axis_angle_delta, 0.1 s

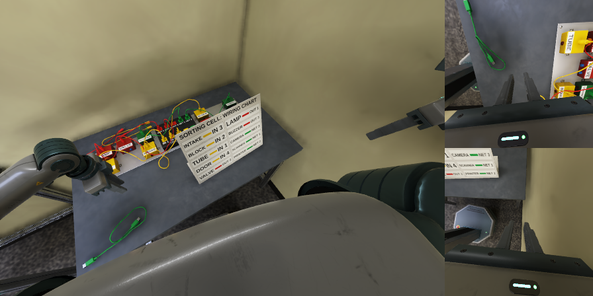R 227 -582 1147, 25 2 -97, 8 -100 0, 28. L 415 299 944, 0 -1 -100, 96 29 0, 28. Base. Head -19 58. Camera 117 -23 1525, 49 -17 -85, -33 -95 0

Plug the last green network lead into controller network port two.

right position: 0.0 0.0 0.0
left position: -0.9 0.9 -0.1; rotation: -0.34 -0.13 0.93 7.2
base: 0.0 0.0 0.0
